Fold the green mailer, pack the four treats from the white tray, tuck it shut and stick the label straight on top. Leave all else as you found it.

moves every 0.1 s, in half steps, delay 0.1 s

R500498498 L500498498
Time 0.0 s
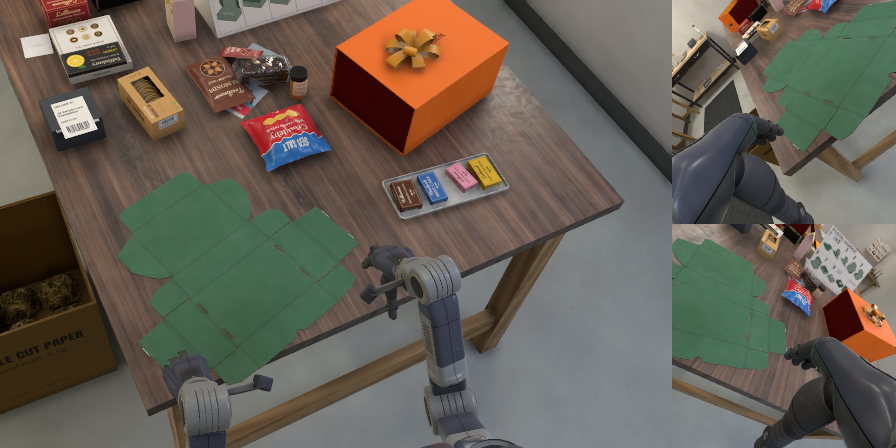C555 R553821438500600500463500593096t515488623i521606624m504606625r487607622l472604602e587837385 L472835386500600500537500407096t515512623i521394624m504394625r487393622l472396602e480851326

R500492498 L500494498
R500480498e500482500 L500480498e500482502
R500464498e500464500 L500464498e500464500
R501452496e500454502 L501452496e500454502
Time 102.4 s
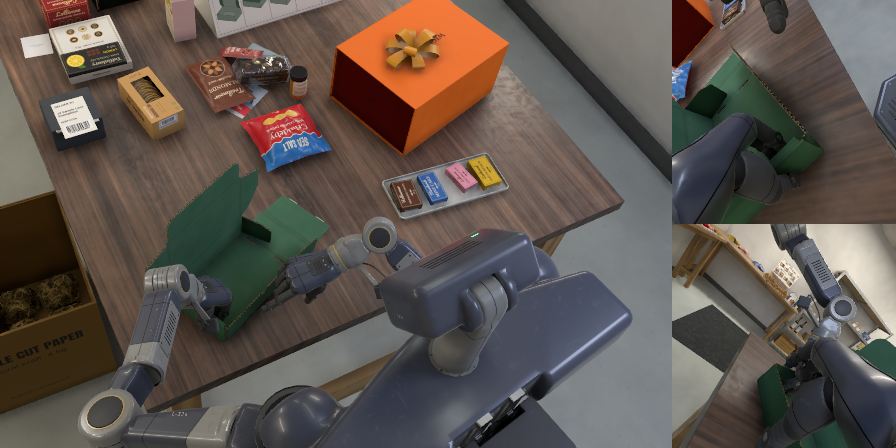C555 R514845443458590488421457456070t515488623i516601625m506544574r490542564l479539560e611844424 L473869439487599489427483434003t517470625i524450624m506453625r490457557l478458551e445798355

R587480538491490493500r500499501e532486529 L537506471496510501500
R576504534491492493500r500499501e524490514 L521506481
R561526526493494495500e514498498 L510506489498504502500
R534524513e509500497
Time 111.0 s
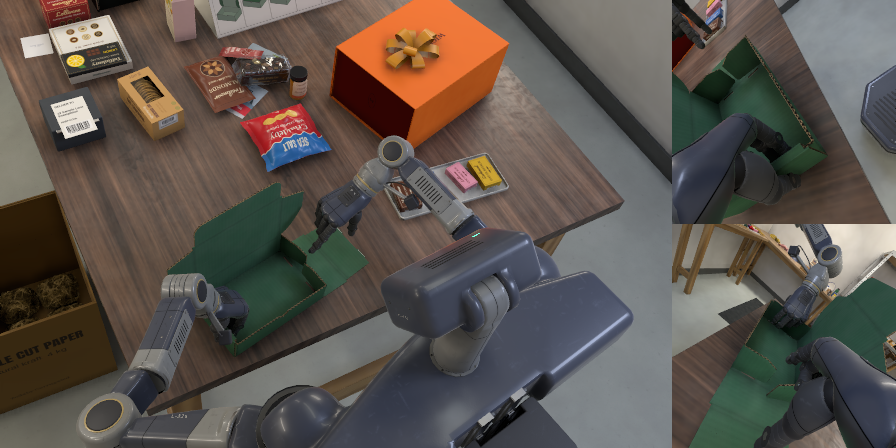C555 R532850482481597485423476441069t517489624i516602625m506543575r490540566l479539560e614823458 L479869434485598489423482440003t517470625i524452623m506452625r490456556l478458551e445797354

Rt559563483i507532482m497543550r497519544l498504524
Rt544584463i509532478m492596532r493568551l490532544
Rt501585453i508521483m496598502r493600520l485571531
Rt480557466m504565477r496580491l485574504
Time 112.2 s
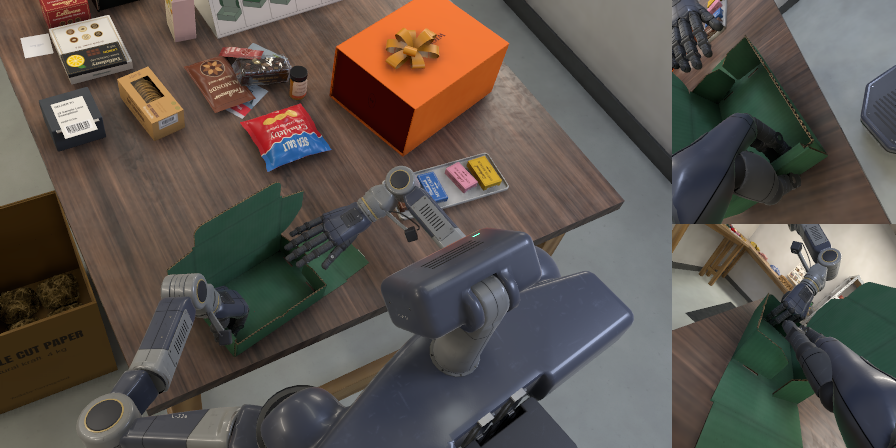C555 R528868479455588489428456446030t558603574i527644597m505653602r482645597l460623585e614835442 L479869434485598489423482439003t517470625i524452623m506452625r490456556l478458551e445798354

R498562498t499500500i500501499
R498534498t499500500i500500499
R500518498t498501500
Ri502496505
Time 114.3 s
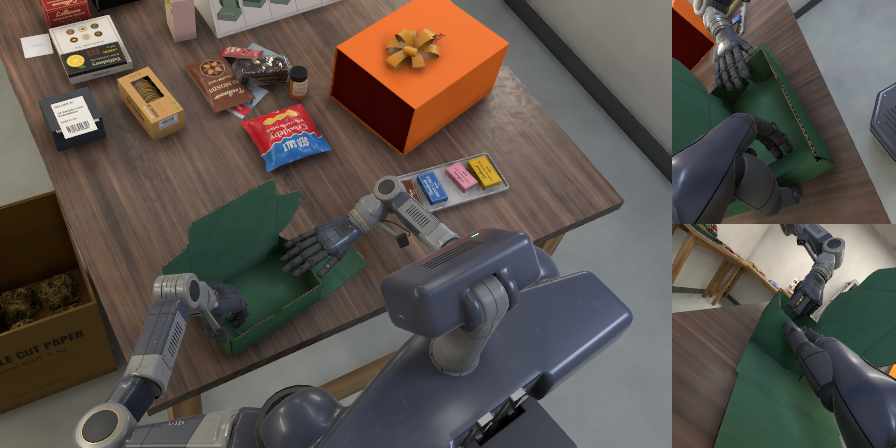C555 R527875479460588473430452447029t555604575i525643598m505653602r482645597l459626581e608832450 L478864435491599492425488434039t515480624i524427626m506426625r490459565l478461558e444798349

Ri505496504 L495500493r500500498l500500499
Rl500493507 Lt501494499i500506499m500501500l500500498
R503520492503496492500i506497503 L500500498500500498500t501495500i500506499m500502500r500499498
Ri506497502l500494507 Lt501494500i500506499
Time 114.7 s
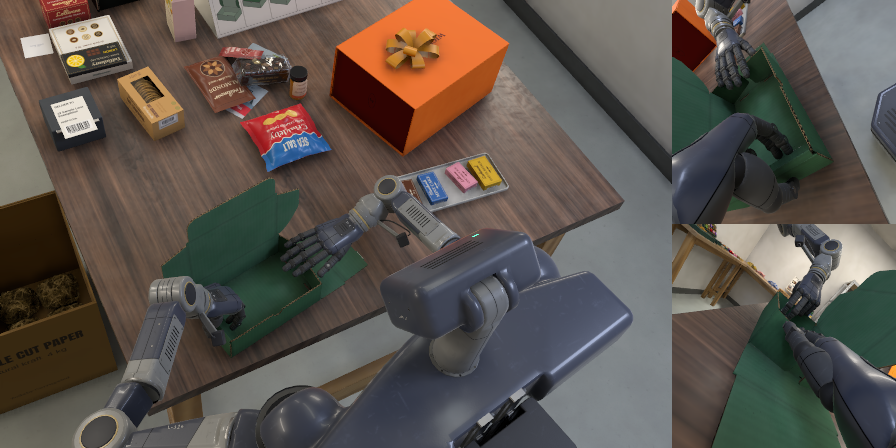C555 R527875479460588473430452447029t555604575i525642600m505653602r482645597l459623585e608832450 L477864434492599493425489434029t515473623i524431625m506427624r490459564l478460557e444799348

Ri506497502l500493507 Lt501492499i499506499m500503500r500500498l501500499
Ri506497502l500493507 Lt501489498i499507499m500504499r500500498l500500498
Ri506497501l500494506 Lt501488497i499507499m500505499r500500497l500499498
Ri506497501 Ll500499498
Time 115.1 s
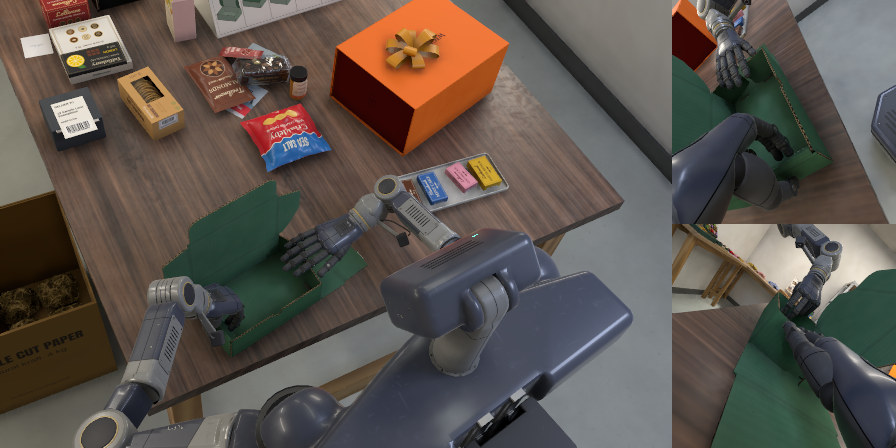C555 R527875479459587473430452447029t555604575i526642599m505653602r482645597l460622586e608831450 L477864434492599493425490434023t515471624i523435625m506432624r490459561l479460555e444799348

Ri506498500 Lt501492498i500503499m500501500r500499497l501499498
Ri507499499 Lt501494499i500502500m500499501l501499498
Ri507500498 Lt501497500i500501500m500498501r500499498l500499498
Ri507501497 Li500501500l500500499e497492504
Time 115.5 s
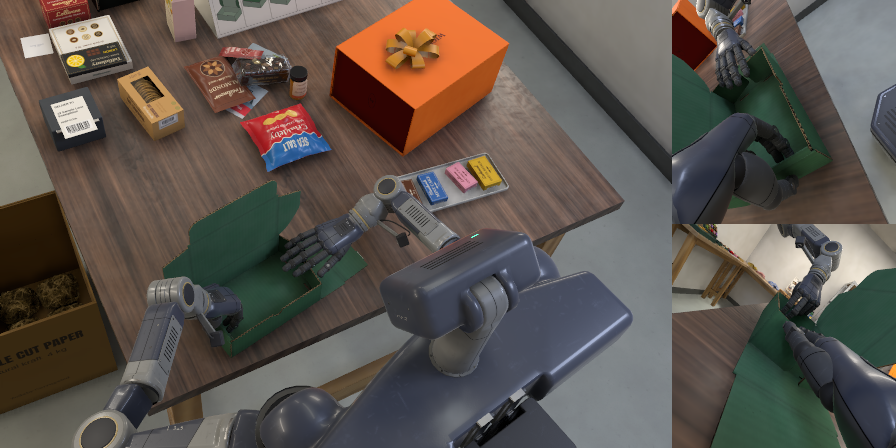C555 R527875479459587474430452447029t555604575i527643598m505653602r482645597l460622585e608832450 L477864434492599493425490434020t515470623i523437625m506433624r490458558l479459553e444799348

R506520491500496490500i506501496l499495506 L500502500499500504500t501490497i500503499m500501499
R506520489496496487500i506501497 L498504500501502506500t502483494i499507498m500505498
R504520488494494485500i506501495 L496506499501502508500t502483494r500500499
R504520488494494485500i505501496 L496506499499502508500t501484495i499508498m500505499r500499499l500500499
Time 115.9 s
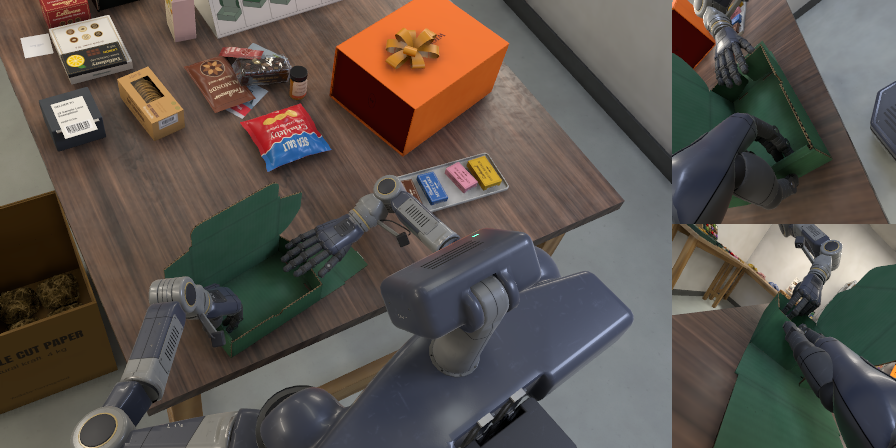C555 R527875479461587472430451447031t555604575i528645595m505653602r482645597l461624584e608831450 L476865433490599493425488435017t515468623i523438625m506434623r490458558l478459552e444797348

R503520492496496485500i504501495 L496508501499502508500l500499499
R503518496496498487500i498500500l499490511 L494510501499502506500m500502500r500500499
Ri495499503l499489512 L494510501499502504500t500486496i499507498m500502500
Ri495498505 Lm500502500
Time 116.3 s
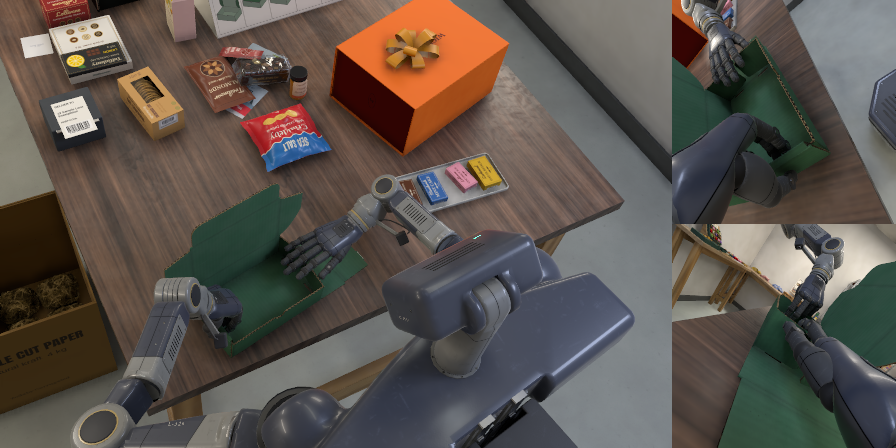C555 R528876477463588469431452447031t555604575i532647591m505653602r482645597l460626581e607830452 L476865433484598493425483436009t516464622i523441624m506439622r490456556l478458551e443795350

Ri497498504l499488513
Ri498498504 Lt500486495i499507498m500502499
Ri499499502l500488513 Lt500485495
Ri499497504l500488513 Li499507498
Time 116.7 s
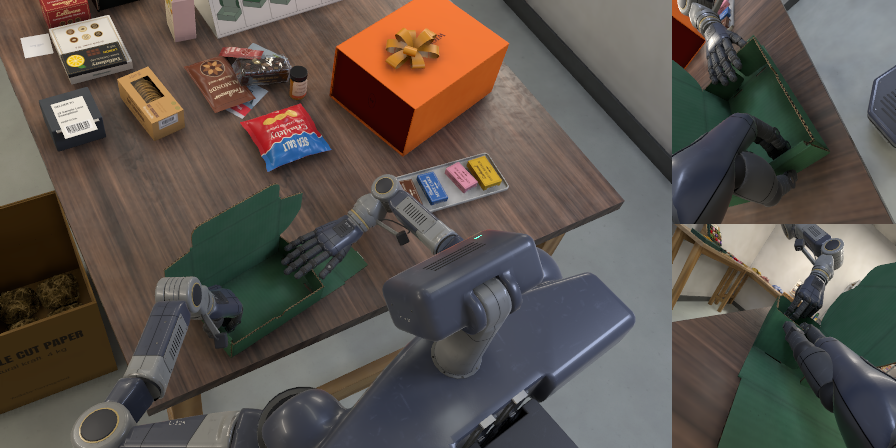C555 R528875477463587469431452446031t555604575i527647593m505653602r482645597l459625582e607830452 L476865433483598493425482437008t516464623i523442624m506441622r490456556l478458551e443795350

Ri500497504l500488512
Ri500497504l500487512
Ri500496504 Lt499486495
hold
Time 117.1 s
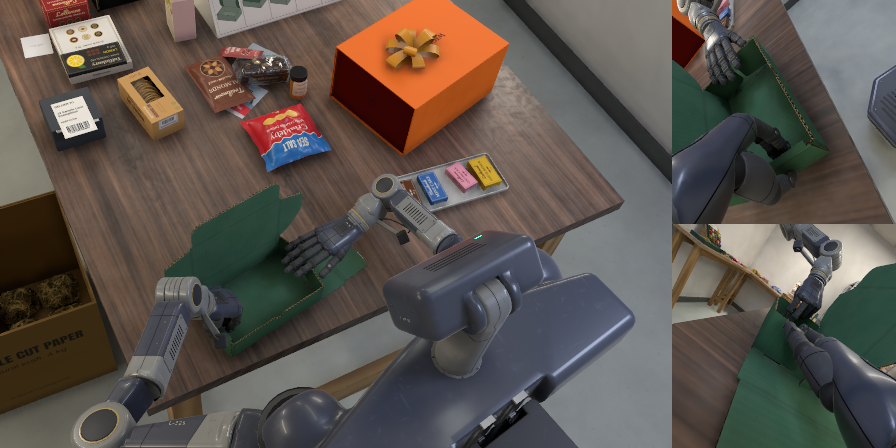C555 R528875478463587468431451447031t555604575i526646595m505653602r482645597l460622585e606830452 L475865433483598493425482437007t516464623i523442624m506441622r490456556l478458551e443795350

Ri500496504l500489511 Lm500502500
Ri501497503
Ri501496504
Ri502497502l501490510
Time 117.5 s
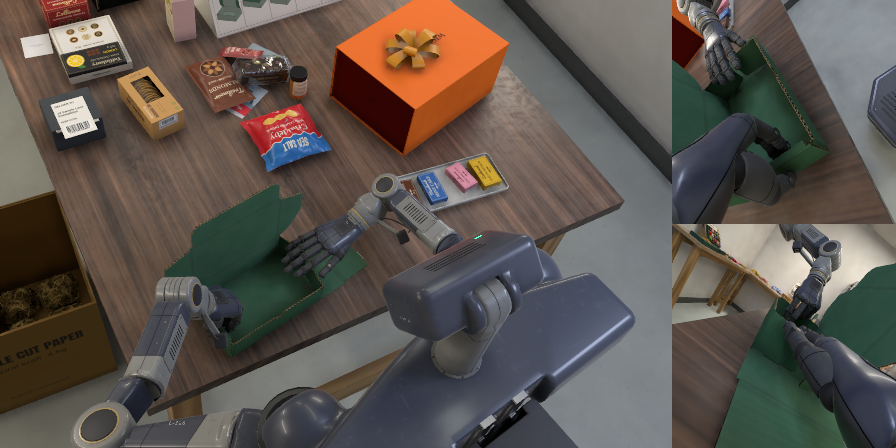C555 R528875478462587468431451447030t555604575i526644597m505653602r482645597l460622586e606830452 L475865433483598493425482437007t516464623i523442624m506441622r490456556l478458551e443795350

R501528496500500488500i502497502 Lt499491497i499504499
R501528496504502490500i502498500l501490509 L496506501502498498500t500498500i500501500m500501500
R501530494507504491500i502499499l500490509 L496506501503498496500t500501500i500499500m500499500
R499528494507506493500i502500498 L498504502503500496500t500502500i500498500m500497500
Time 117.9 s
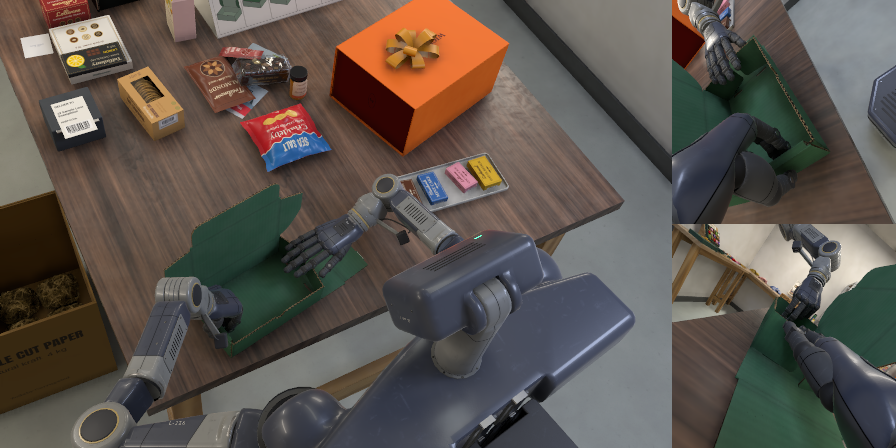C555 R527875478461587471431451447030t555604575i526643598m505653602r482645597l460623585e608832450 L476865433484598494425483436009t516465623i523442625m506441623r490456556l478458551e443796349

R499524496505504493500i502500498 L498504502503500496500t500502499i500496500m500496500r500500501
R501520496503502492500i502501497
Ri501498502 L496502499
hold
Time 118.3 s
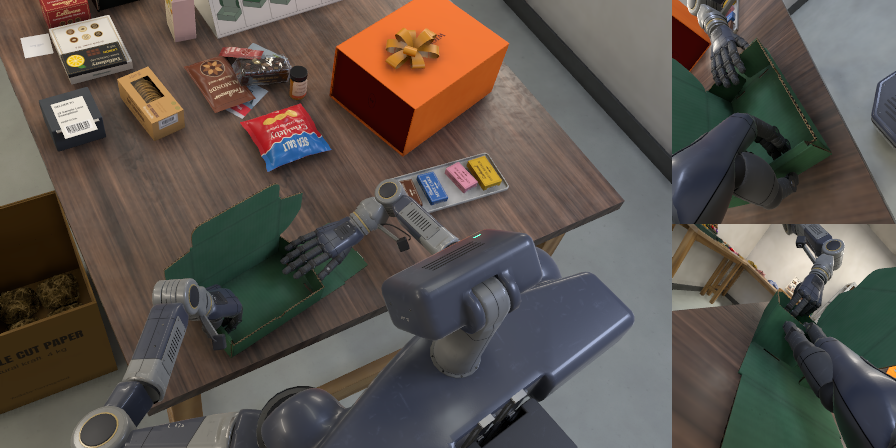C555 R527876478457587476431452446030t555604575i527644594m505653602r482645597l460623585e609833447 L476866434486599495424486436016t516468623i524437625m506437623r490456556l478458551e444797349

Ri501498504
Rl501489511
Li500501499
R503520494i501498504
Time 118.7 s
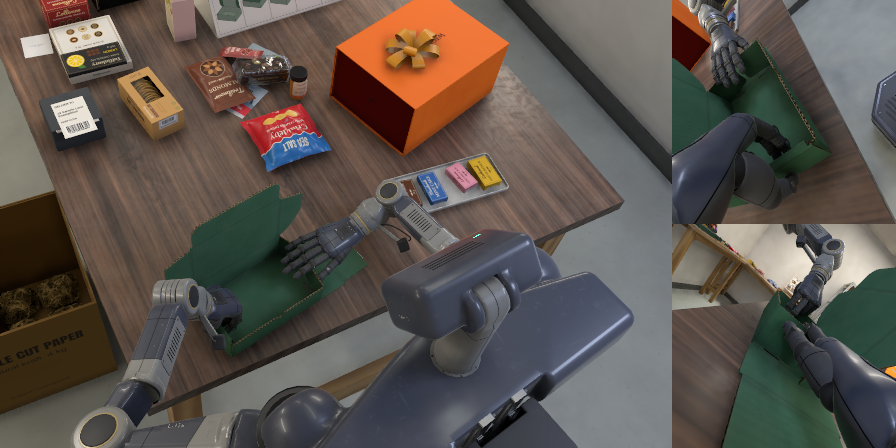C555 R527876478457587476431452447030t555604575i527644595m505653602r482645597l460622585e609833448 L476866434486599495424486436016t516468622i524437625m506437623r490456556l478458551e444797349

R501524496501500492500l501490510
R496528499509500497500i501497504
R492532499514498500500
R492534499516498501500i503495506 Li499502500
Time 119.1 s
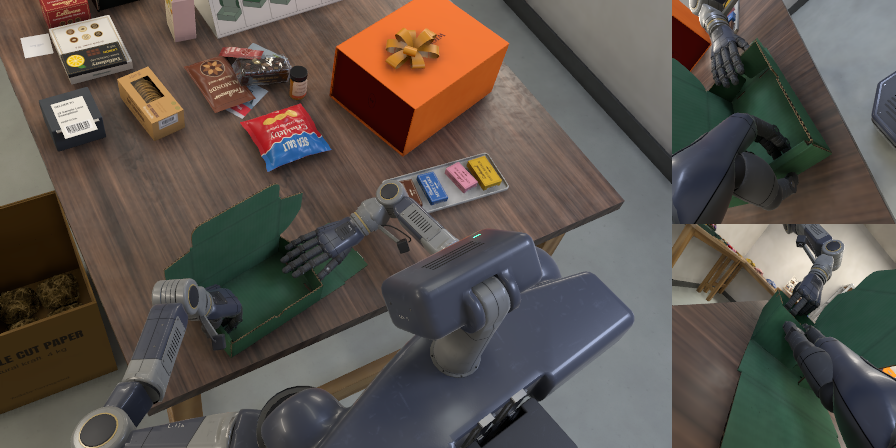C555 R526876479454586480432451445031t555604575i524645594m505653602r482645597l460622586e609834446 L476866434486599495424486436016t516468622i524437624m506437623r490456556l478458551e444797349

R494532497512498498500
R499530494507498493500i505495506
Ri506494507l499492508 Lt500500501i500502500
R499528492i507494508
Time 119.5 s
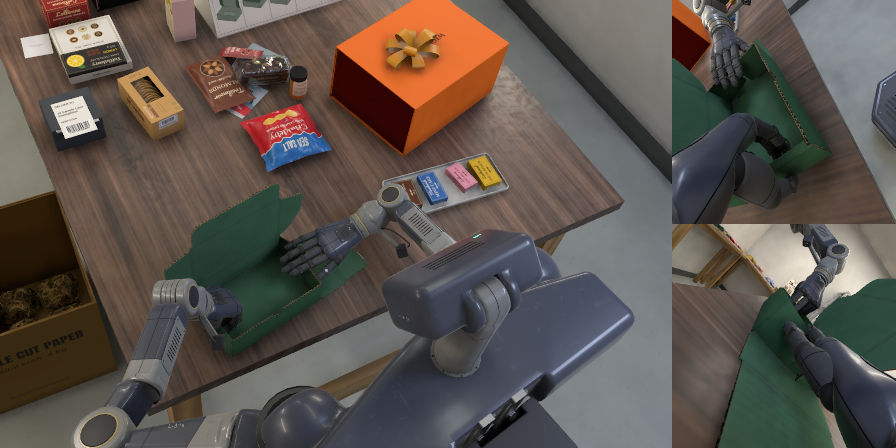C555 R525877480449585485434451443031t555604575i521646593m505653602r482645597l461622587e609834445 L476866434486599495424486436016t516468623i523437625m506437623r490456556l478458551e444797349

Ri509494507
hold
Ri510492509l499492508 Lt500501500i500499500m500497502r500501503l500501502
Ri510493508 L498504498t499498501m500500503r500503510l501503509
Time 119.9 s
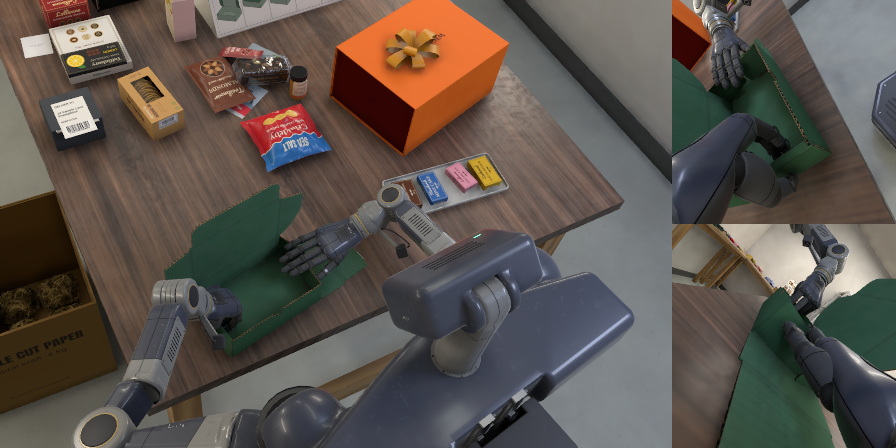C555 R524877480449585485434451443031t555604575i521645594m505653602r482645597l461622586e608834445 L476866434486599495424486436016t516468623i523437625m506437623r490456556l478458551e444797349

R501528492i511494507l498492507 L496504497498498502500i500498501m500501502
Ri512494508 L494508497497498504500m500504501
Ri512493508 L495512495495500503500t501492498i500504499m500504498l500500501
Ri512490511l498493507 Lt502477491i499512496m499511494r500500502l500500498
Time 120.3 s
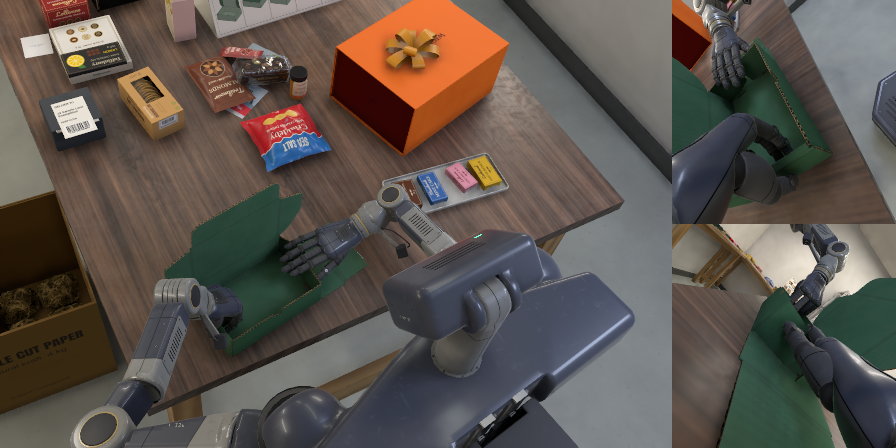C555 R525877480449585485434451443032t555604575i523648591m505653602r482645597l461621587e608834446 L476865434484599495425484436017t515468625i523435626m507436626r490459561l479461560e443796349

Ri513487514l498494506 Lt504465482i498518493m499517491r499500500l501500497
Ri513488512 Lt505463480i497516494m499516492r500499498
Ri512487513l499494506 L494510497498498500500t505462479i498511496m499511496r500500499l501499497
Ri512487513l499495505 Lm499509497r500500499
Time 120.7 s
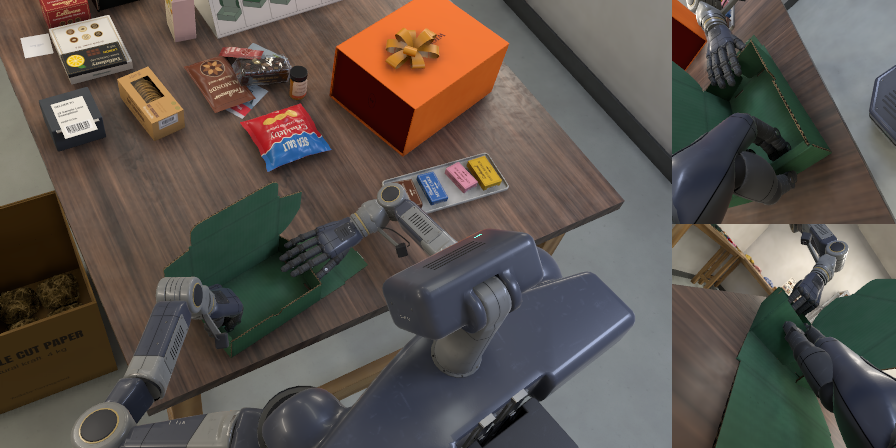C555 R524877481449585484434450444031t555604575i526645594m505653602r482645597l460621587e608834446 L475865433482598493425482437004t515464623i522445622m506445621r490456559l479461557e443795350

Ri511487512 Lr500501499l500500498
Ri511487512 Lm500510495r500501499l500500498
Ri511487512l499496504 Lm500511495r500501499l500500498
Ri511488511 Lr500501499l500499498
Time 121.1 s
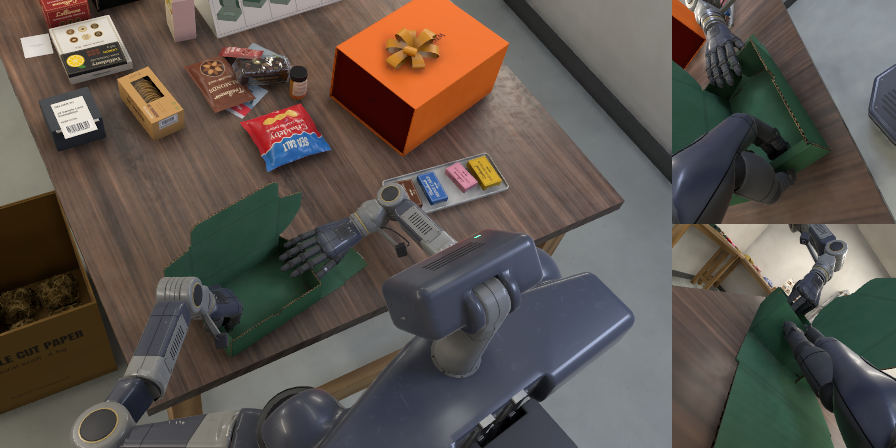C555 R524877481450585484434450444030t555604575i527643597m505653602r482645597l460621587e608834446 L475865433482598493425482436004t515462623i523444623m506444622r490456557l479460554e443795350

L498514498498498498500t504471486i499507497m499508497r500501499l500499498
Rl498496504 L498518498494498499500t503475489i499505498m499506498
Ri510489511l498497503 L498524498t502479491i499503499m499503499r500500499l500499499
L498530498t502481493m500504499l500499499
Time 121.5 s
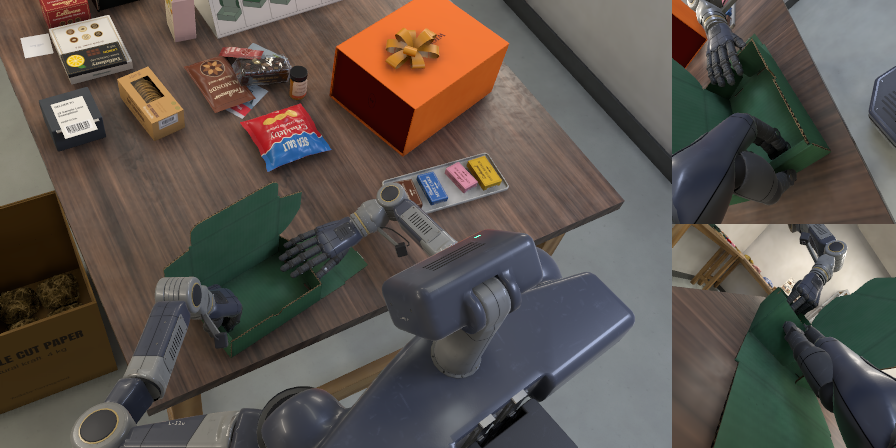C555 R524877481450585484433450445030t555604575i527643597m505653602r482645597l460622586e608834446 L475866433483598492425481436004t515463623i523444623m506444622r490457556l478459552e443795351

L498532498t502483494m500503499
Ri510488512 Lt502484494i500502499
Ri510487513l499498503 Lt502484494i500501500m500501500
Rl499498502
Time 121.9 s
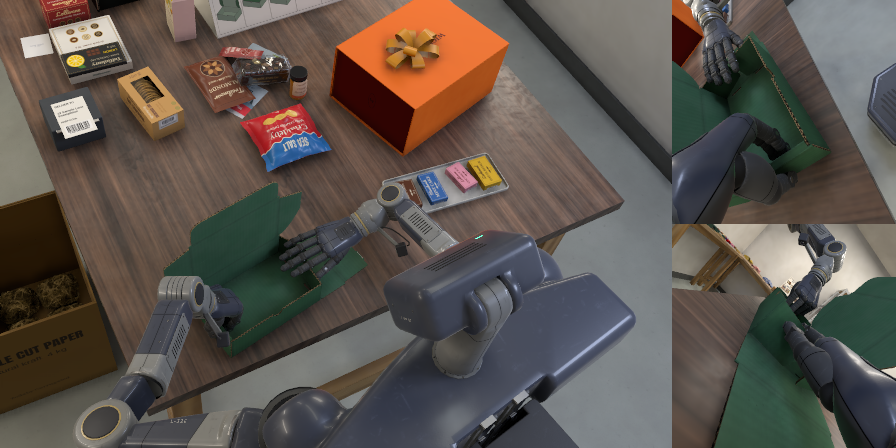C555 R524877480450585483433450445031t555604575i527646594m505653602r482645597l460622586e608834446 L475867434481598492425481436005t515465624i522445623m506445622r490457553l478459551e444796351

Ri510487512 Lt501485495i500500501
Ri510487512 Lm499500500
Ri509487512
Ri509488510l500497503 Li500500499
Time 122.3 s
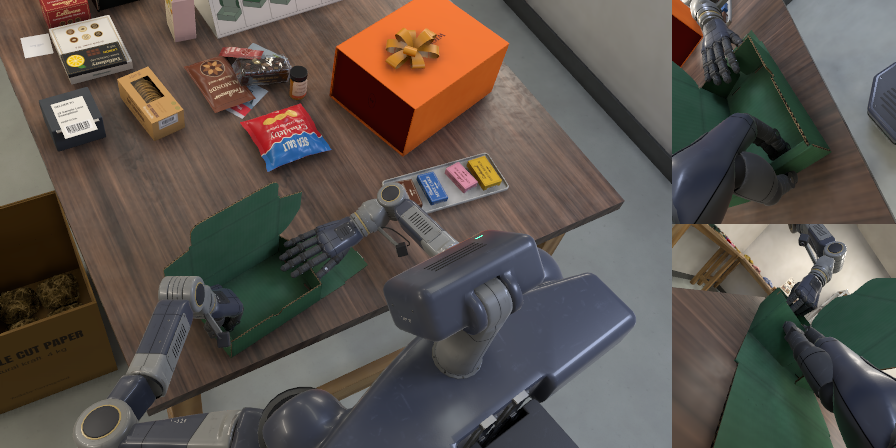C555 R524876481450585484434450444029t555604575i527642598m505653602r482645597l459623585e608834446 L475867434481598492425480436006t515465624i523444624m506445622r490457553l478458551e444796351

Rl500496504 Lt501485495
Rl500497503 Lt502481493i500502498m500502499r500500503
Ri509492508l500496504 L495526493t503470486i499508496m500508496r500500504l501500501
Rt499501500l500497503 L495528493t505463480i498512495m500511494
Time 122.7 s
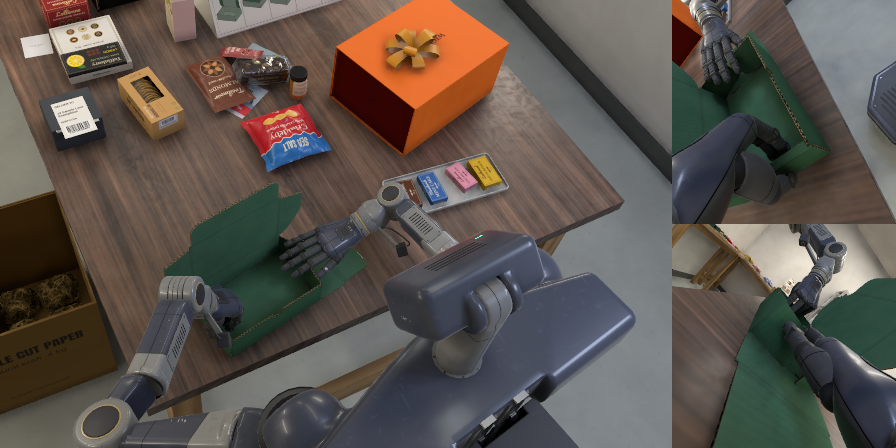C555 R524876481449585484434450444028t555604575i527640600m505653602r482645597l460623585e608834446 L475867434481598492425480436006t516465624i523445622m505445622r490457553l478458551e444796352

Rt500501500i509492508l500496504 L495530493t505463480m500511494r500500503
Ri509490509l500497502 L493532493t505462480i498511496
Rt501500500l500497502
Rt498501500l500498501 Ll500500499
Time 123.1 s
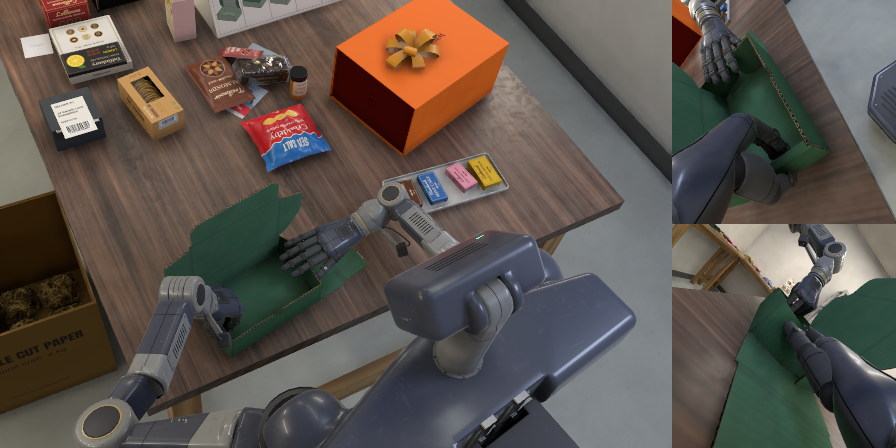C555 R525876481449585484434450444029t556604575i527642598m505653602r482645597l460623585e608834446 L475867434481598492425480437004t516465624i522447622m507446622r490457553l478459551e444796352

Rt501500500i509491508l500497501
Ri509492508l500499500
Rl500500498
Ri509490510l500498500
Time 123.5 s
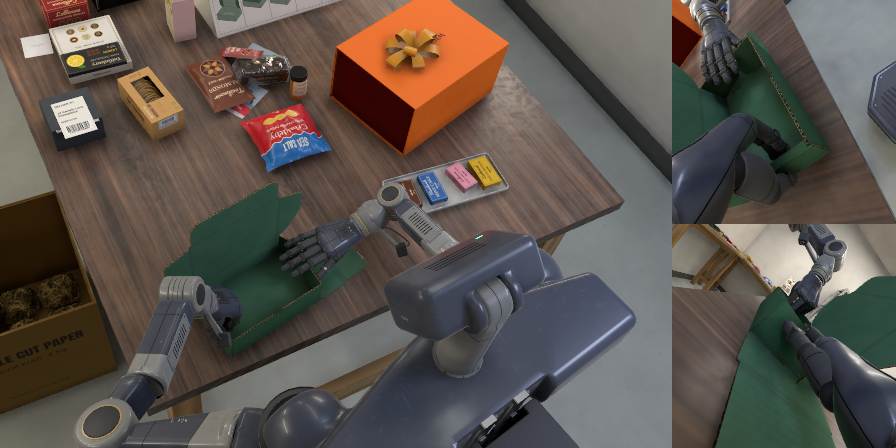C555 R525877481451585483433450445031t556604574i527646593m505653602r482645597l460623584e608834446 L475867434481598492425480437004t516465624i522447622m507446622r490457552l478459551e444796351

Rt499500500i509488512l500498500
Ri509487513
Ri509487513
Rl500500501
R500524490i509487513 L493526491t502477491i499506497m499506497r500500502
